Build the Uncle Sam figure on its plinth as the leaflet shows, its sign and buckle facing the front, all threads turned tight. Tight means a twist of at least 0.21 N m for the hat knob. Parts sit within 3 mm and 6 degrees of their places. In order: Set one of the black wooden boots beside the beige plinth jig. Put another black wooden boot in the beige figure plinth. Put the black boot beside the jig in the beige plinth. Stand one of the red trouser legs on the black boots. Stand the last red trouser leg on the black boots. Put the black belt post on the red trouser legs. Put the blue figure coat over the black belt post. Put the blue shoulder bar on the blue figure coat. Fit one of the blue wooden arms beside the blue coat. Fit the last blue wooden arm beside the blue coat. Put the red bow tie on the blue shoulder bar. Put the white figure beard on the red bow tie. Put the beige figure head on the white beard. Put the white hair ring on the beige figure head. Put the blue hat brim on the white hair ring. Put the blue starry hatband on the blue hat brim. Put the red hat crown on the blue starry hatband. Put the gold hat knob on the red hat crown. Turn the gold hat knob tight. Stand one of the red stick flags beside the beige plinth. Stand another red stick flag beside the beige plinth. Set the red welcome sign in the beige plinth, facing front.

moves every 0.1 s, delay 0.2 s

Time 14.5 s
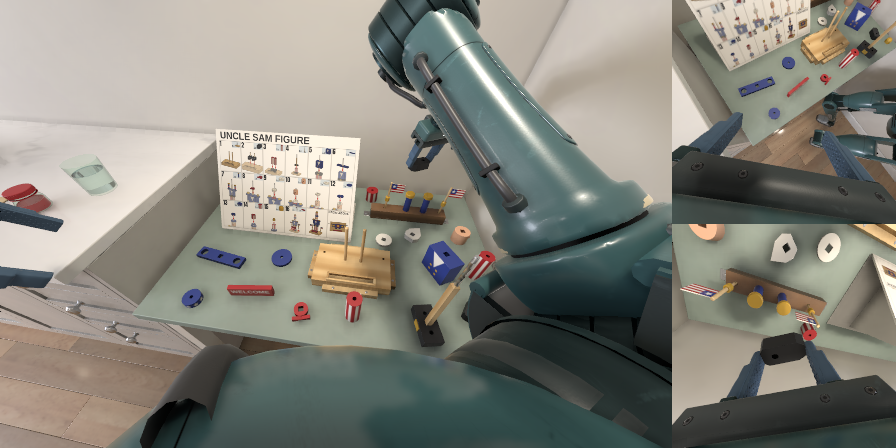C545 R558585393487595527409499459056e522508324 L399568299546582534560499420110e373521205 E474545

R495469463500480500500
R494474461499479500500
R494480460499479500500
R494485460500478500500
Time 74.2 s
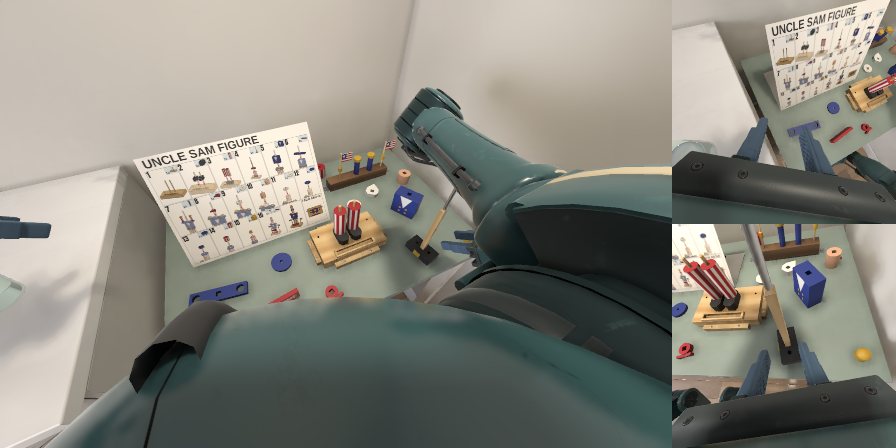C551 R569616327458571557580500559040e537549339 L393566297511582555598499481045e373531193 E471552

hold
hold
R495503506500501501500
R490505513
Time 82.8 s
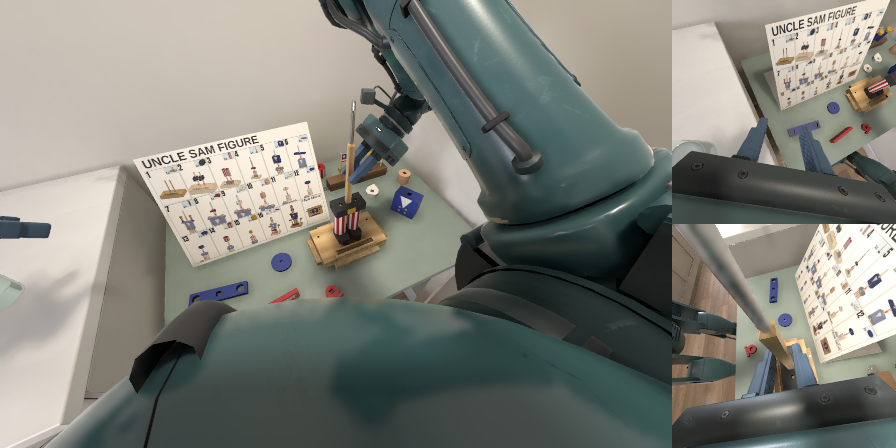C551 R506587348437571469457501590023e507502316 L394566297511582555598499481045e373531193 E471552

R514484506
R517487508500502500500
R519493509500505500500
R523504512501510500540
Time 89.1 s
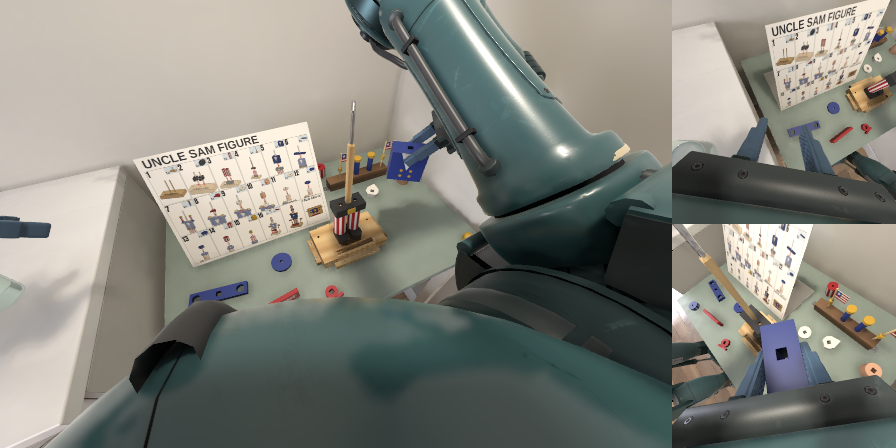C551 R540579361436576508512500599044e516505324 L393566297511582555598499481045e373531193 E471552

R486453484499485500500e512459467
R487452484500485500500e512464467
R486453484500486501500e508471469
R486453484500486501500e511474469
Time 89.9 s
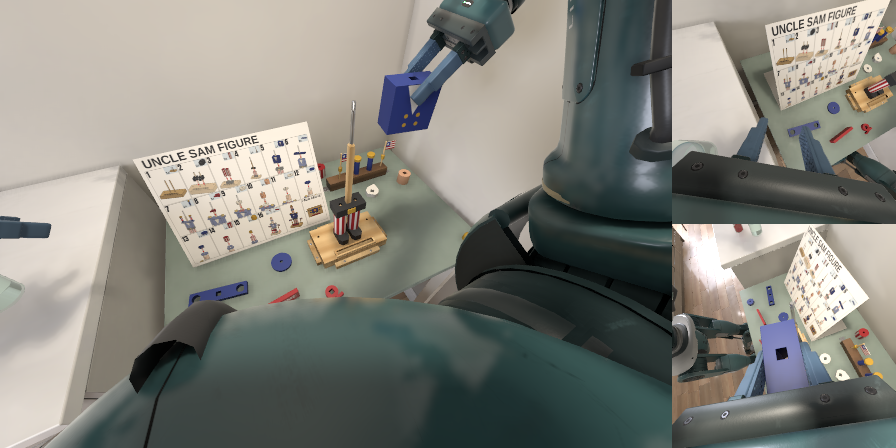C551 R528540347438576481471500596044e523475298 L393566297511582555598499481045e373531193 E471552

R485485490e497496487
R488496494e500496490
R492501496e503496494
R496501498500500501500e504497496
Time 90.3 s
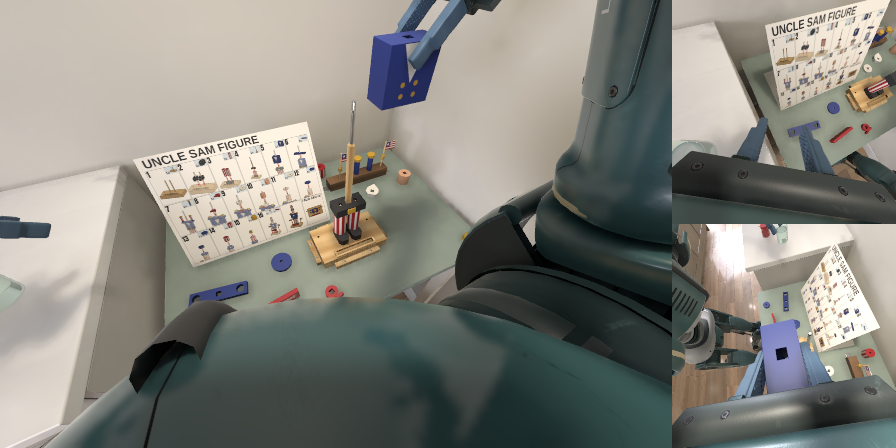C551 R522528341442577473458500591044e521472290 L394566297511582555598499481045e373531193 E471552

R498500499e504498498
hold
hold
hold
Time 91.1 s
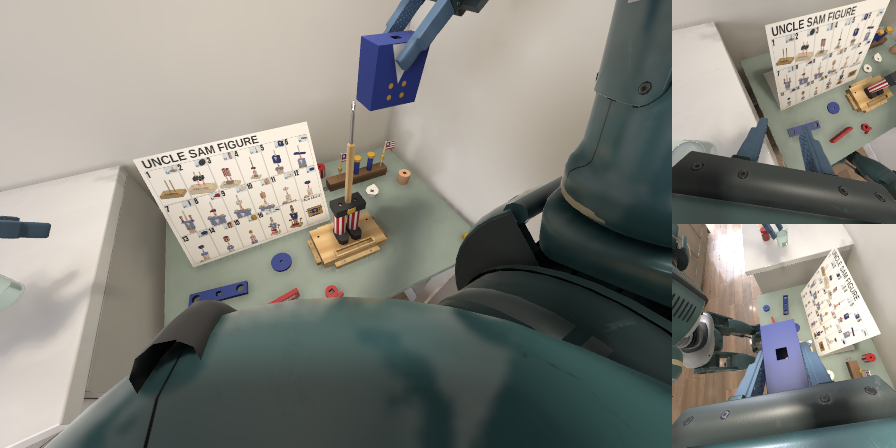C551 R517528341441576473458500591044e521471288 L393566297511582555598499481045e373531193 E471552

R477504515
R485505510
R493506504
R497508501
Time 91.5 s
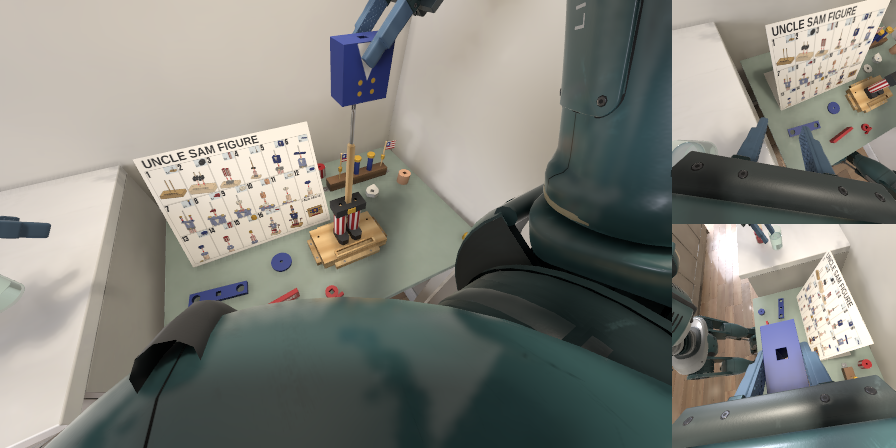C551 R507530347442577472458501591044e518474292 L394566297511582555598499481045e373531192 E471552

R500509500
R501511500
R501515500
R500520500500500499500
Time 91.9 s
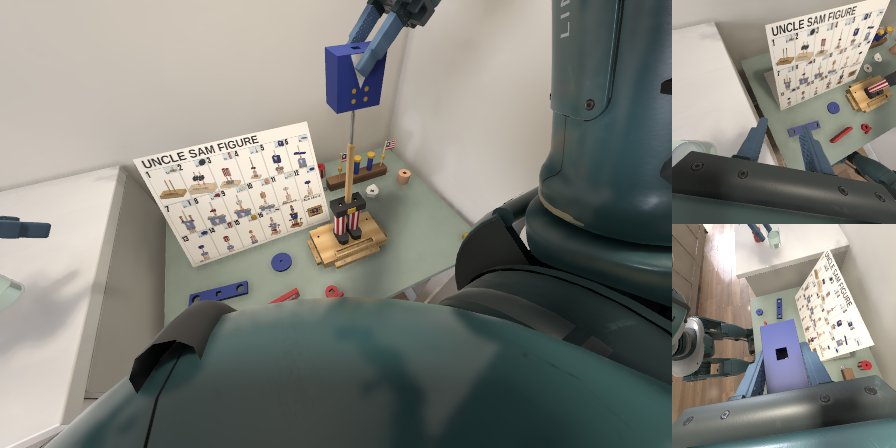C551 R506533348442576472458501591044e516476293 L394566297511582555598499481045e373531193 E471552

R500527500
R500531500
R500530500
R500525500
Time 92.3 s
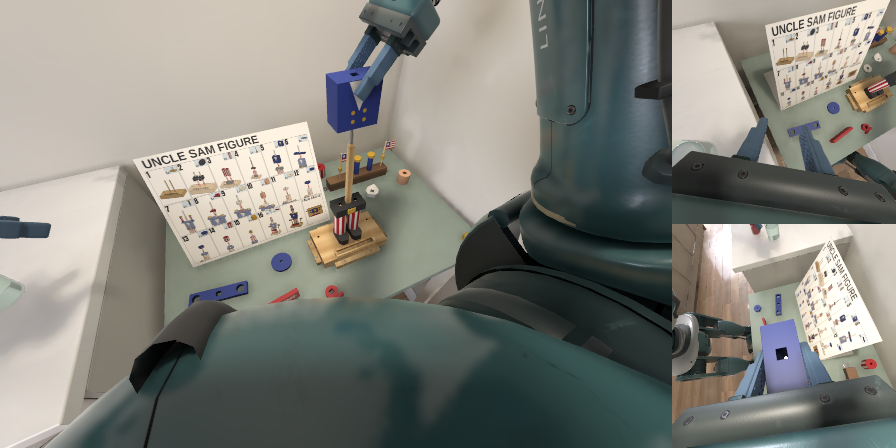C551 R506543348443577472458501591044e515477295 L394566297511582555598499481045e373531193 E471552

R500519499
R501512499
R501506500
hold
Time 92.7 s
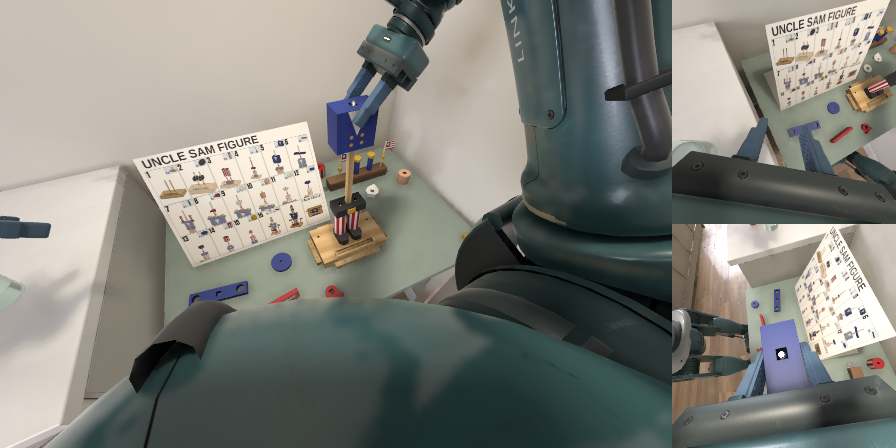C551 R506553348442577472458501591044e513480298 L394566297511582555598499481045e373531193 E471552

hold
hold
R500507500
R500517500
R500527500
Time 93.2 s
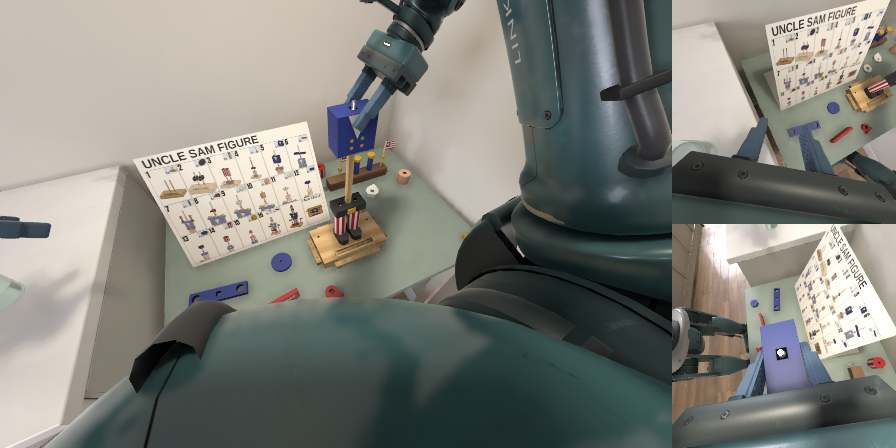C551 R506554348442577472458501591044e513481299 L393566297511582555598499481045e373531193 E471552

R500531501
R500533501
R500534500
R500534500
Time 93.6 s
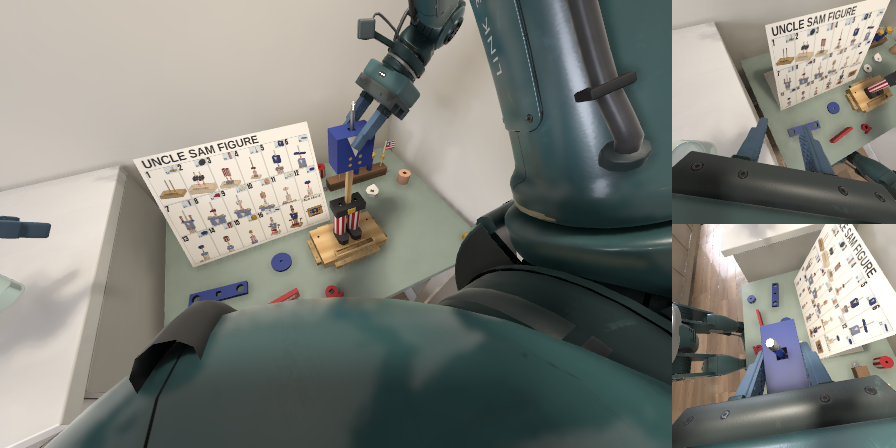C551 R506565348442577472458501591044e512484303 L394566297511582555598499481045e373531193 E471552

R500534500501500500500
R501533500
R500532500
R500528500
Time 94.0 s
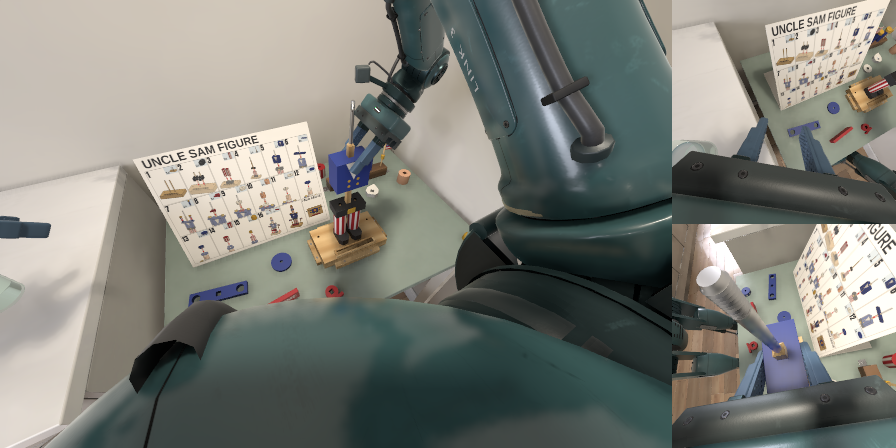C551 R506580348442577473458501591044e511490310 L394566297511582555598499481045e373531193 E471552

R500523500
R500516501
R500510501
R500505500
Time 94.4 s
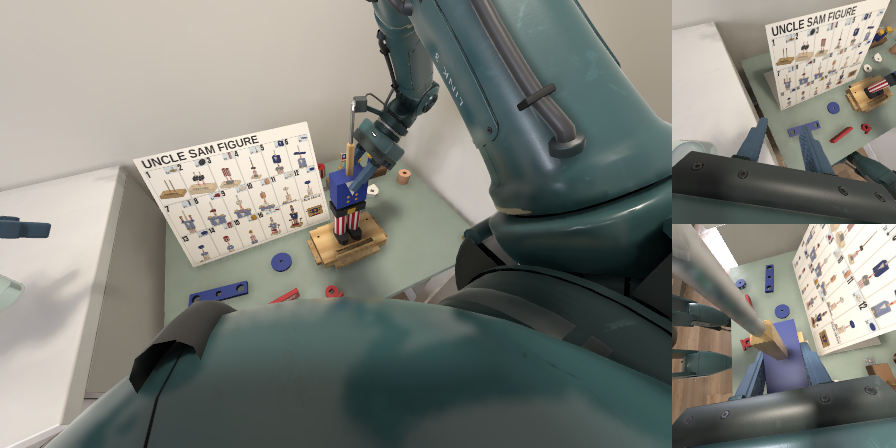C551 R506591348442577473458501591044e511496315 L393566297511582555598499481045e373531193 E471552

R500501500
hold
hold
R500501500501500500512
hold
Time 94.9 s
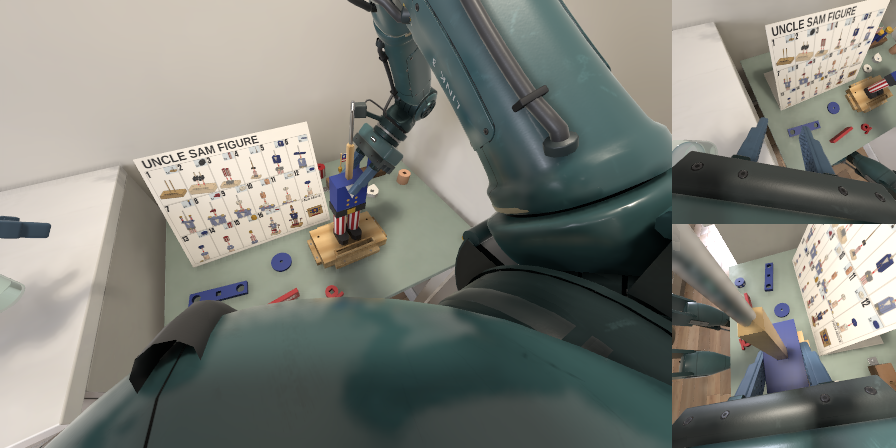C551 R506593348442577472458501591044e511498317 L393566297511582555598499481045e373531193 E471552

hold
hold
R503496501 L502504501500499500500
R507490504 L506510502500498500500
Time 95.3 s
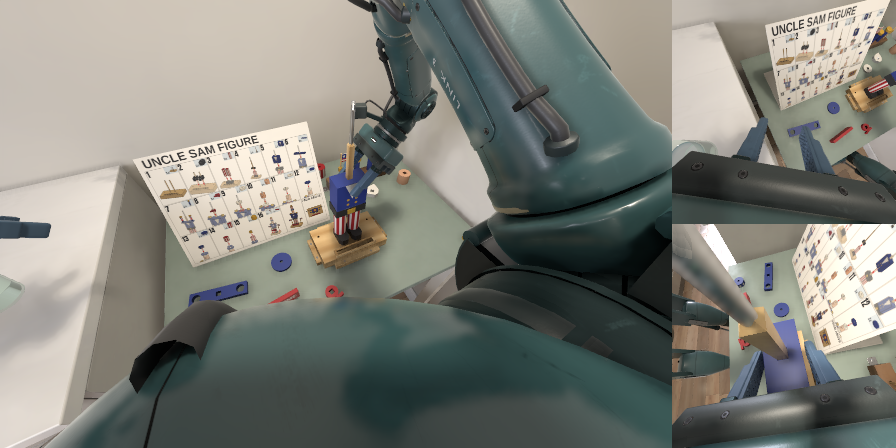C551 R506593348442577473458500591056e511498317 L393566297511582555598499481045e373531193 E471552

R511485506 L509518503500493500509
R514482506 L511523504501485500500
R517482507500504500500 L512526505501479500500
R522484508500509500500 L513527505501475500500
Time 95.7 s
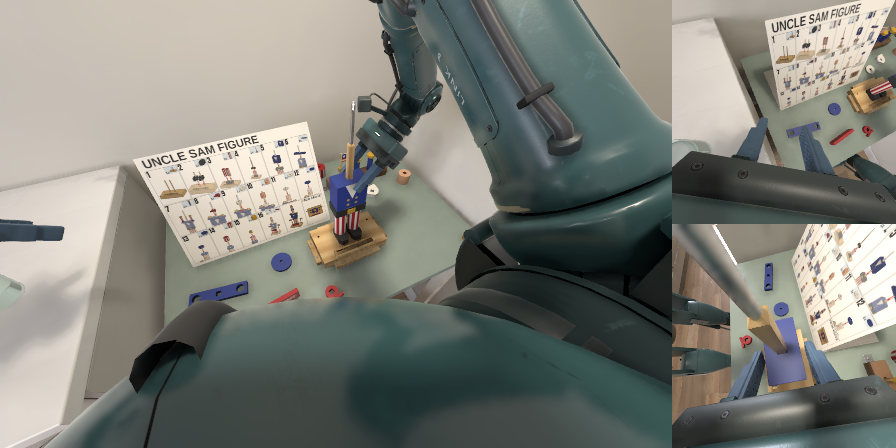C551 R509589349442577473458500591056e513496316 L396570297509582556599499485049e373532194 E471552

R526489508500515499500 L513527505501474500500
R529493509500522499500 L513527505502473500500e498501533
R530496510500526498500 L512527505502473500500e500501540
R531498510500528498500 L513526504502473500500e503504546
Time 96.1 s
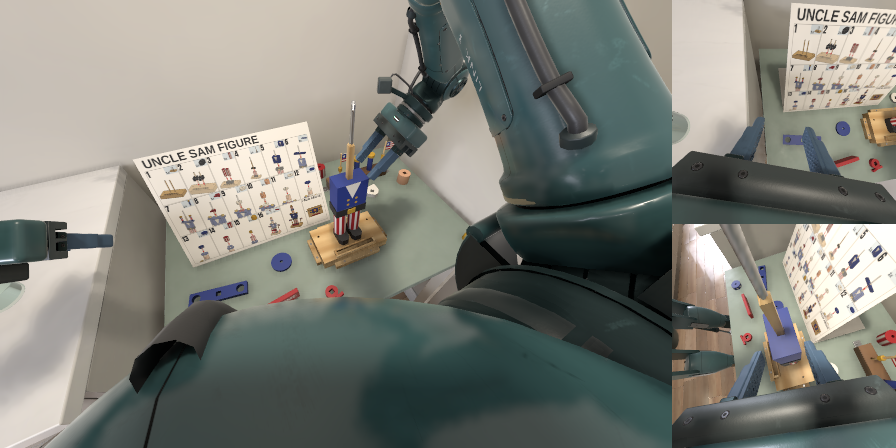C551 R517583353440577480469500595056e517492316 L401581299490582556598500518054e372533201 E471552

R531499510500528498500 L513526504502472500500e507508552
R531499509500528498500 L514526503501472500500
R532498509500528498500 L514526503501473501500
R532498509500528498500 L514527503501473501500
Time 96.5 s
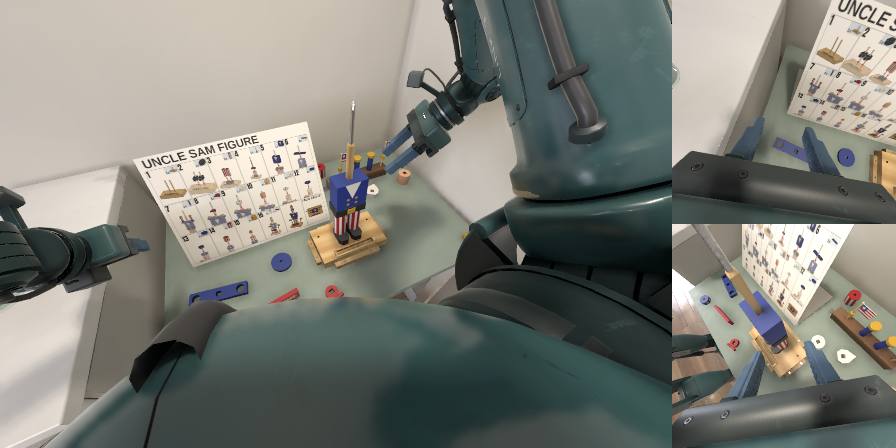C551 R530582357439579505508500600056e522489316 L406593301468581550584499554054e373535220 E471552

R532498508499528499500 L515527502501473501500
R532498508499528499500 L516526502501473501500
R533497508499528498500e503496497 L516526502500474501500e527517541
R533497508499528498500e502497497 L516527501500474501500e529511539
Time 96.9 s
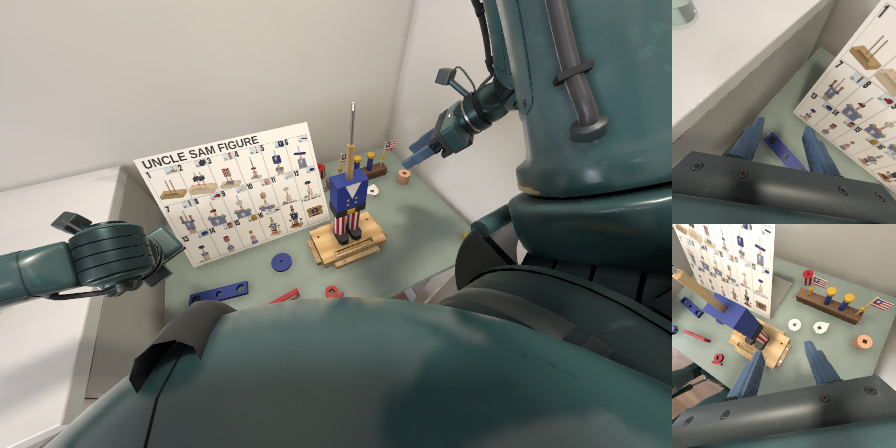C551 R543581361447580528547500588056e525487315 L413604302450580535557500582054e380543241 E471552

R533496508499527499500 L516527501501473501500e530516534
R533496507499524499500 L517527501500473501500e530516530
R529497506499518499500 L518527501500474501500e531516527
R523498504499510499500 L517528501500474501500e530521521
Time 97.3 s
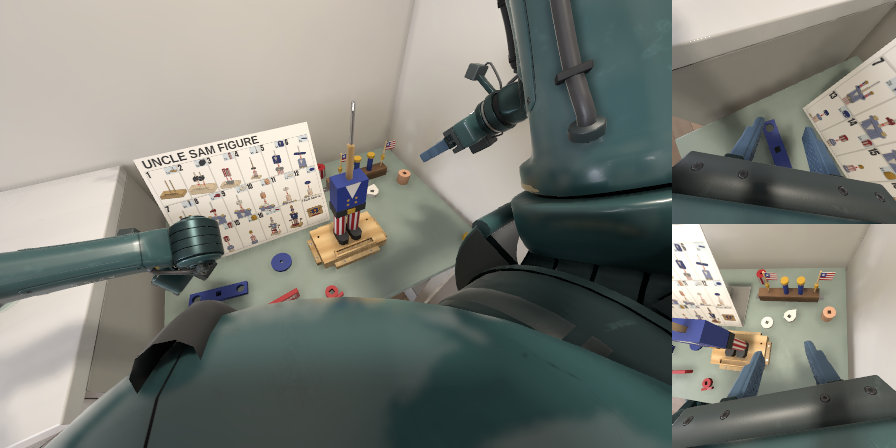C551 R557580364464582545578500563056e526486314 L419615303439578513522500598054e391550257 E471552

R515498503 L515529500500476501500e526524514
L512530500500479501500
R502500500 L507527499500486501500
R500500500500500500500 L501522499500494500500
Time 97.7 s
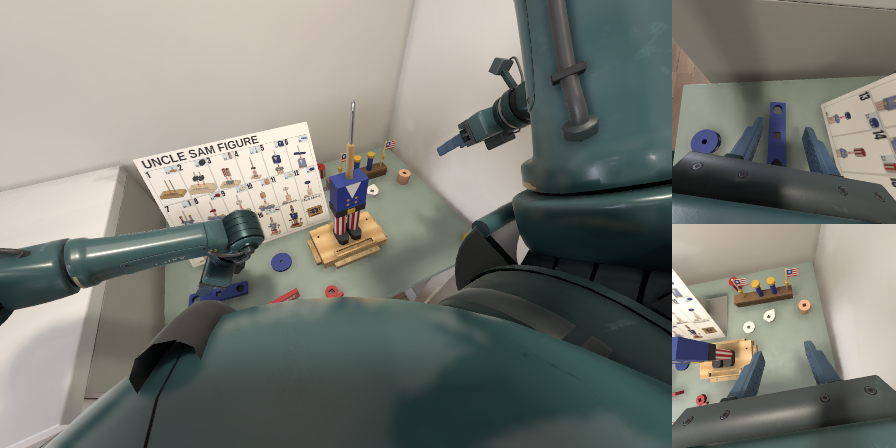C551 R567578366473583549587500548056e528486315 L426627303437577490485501599054e404558267 E471552

L498515499
hold
L499502500
hold
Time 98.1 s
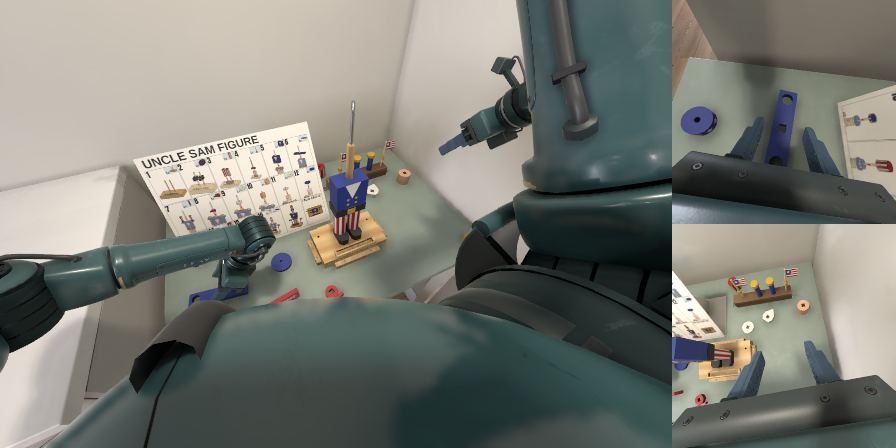C551 R567578366473583549587500548056e528486316 L428636303438576481472501596054e409565268 E471552

hold
L498506500
L495512500
L494515500
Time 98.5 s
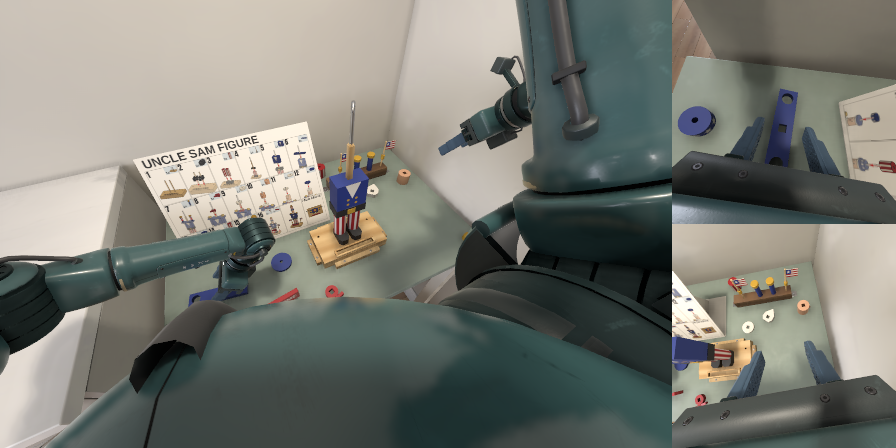C551 R567578366473583549587500549056e528486316 L427637303438577482472501596054e408565268 E471552

L495514500
L497512499
L498509499
L499506500
